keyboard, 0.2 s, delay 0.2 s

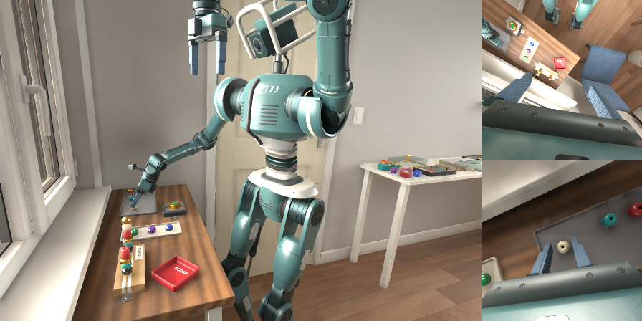R -442 487 1041, -50 86 -10, -17 1 98, 37. L -91 -48 716, 0 100 0, 66 0 -75, 110. Base. Camera 1287, 1 26 97, 100 -4 0

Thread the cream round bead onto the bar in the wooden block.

R> f4
